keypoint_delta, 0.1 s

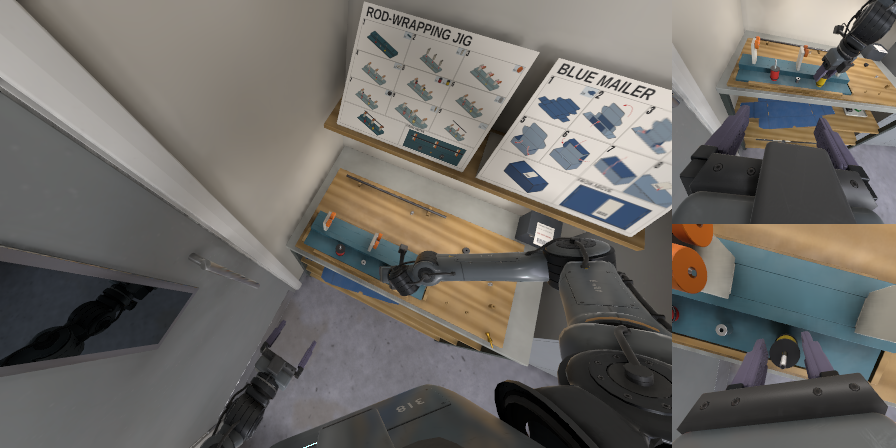R 196 890 159, 1 96 29, 100 0 -2, 48. L -111 755 -49, 47 42 78, 86 0 -51, 94. Base. Camera 956, 0 93 36, 100 0 0

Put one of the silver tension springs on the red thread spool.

R500469500500499500500499500 L500500500 B500500500
